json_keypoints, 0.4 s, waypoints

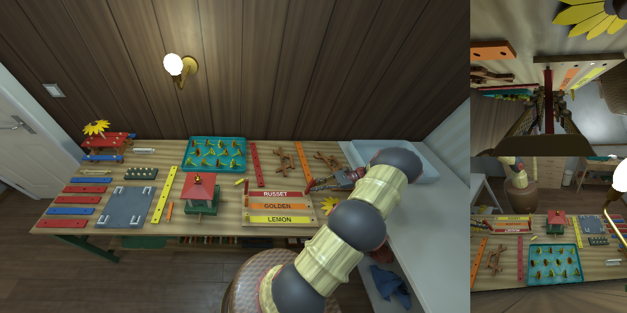R 385 -424 103, 33 80 -50, -93 37 -1, 17. Base. Camera 49 154 926, 63 -23 -74, -35 -94 0
{"arm": {"points": [345.1, -520.6, 162.9, 401.8, -431.1, 103.5, 367.3, -417.1, 103.3]}, "base": [0.0, 0.0, 0.000]}

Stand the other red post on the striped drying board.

{"arm": {"points": [346.2, -519.7, 155.0, 397.0, -428.5, 94.3, 371.8, -418.5, 94.3]}, "base": [0.0, -0.1, 0.000]}
